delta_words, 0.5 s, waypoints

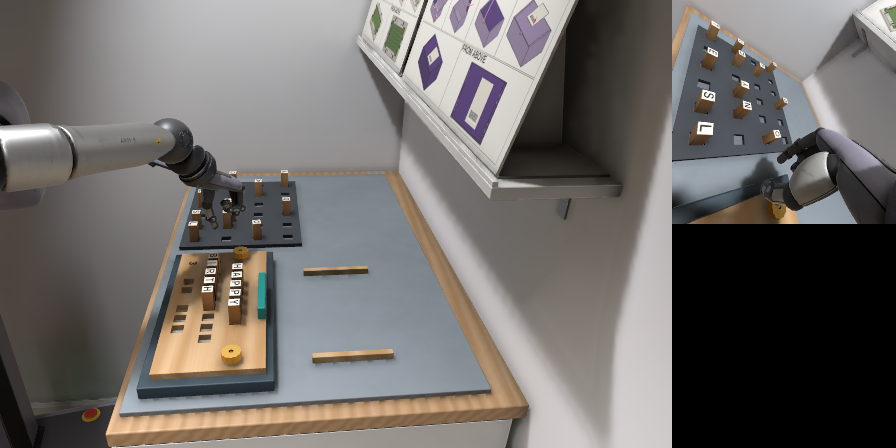R -193 457 871, 0 100 -1, 69 1 72, 17, tips 13 19 104, 13 60 106, 6 36 62, -8 34 55. Base. Camera 552, 1 47 88, 100 -3 0

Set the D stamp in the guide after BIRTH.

R right 86 down 2 away 164 tipaway 1 cw 37 close 1t500500500i500500500m500500500r500500500 B500500500
